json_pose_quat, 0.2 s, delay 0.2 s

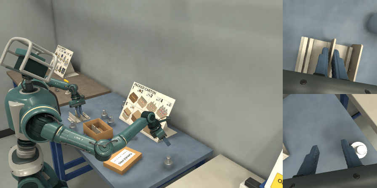R 679 -330 125, 54 -8 -84, -15 -99 0, 46. L 346 339 43, 8 -37 -93, -98 -21 0, 9. Base. Camera -2 -1373 958, 41 82 -40, 90 -44 1
{"right": {"position": [0.679, -0.330, 0.125], "rotation": [0.021, 0.956, -0.073, 0.284], "gripper": 0.046}, "left": {"position": [0.346, 0.339, 0.043], "rotation": [0.122, 0.762, -0.618, 0.149], "gripper": 0.009}, "base": [0.000, 0.000, 0.000]}

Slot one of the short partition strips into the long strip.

{"left": {"position": [0.346, 0.339, 0.046], "gripper": 0.000}}
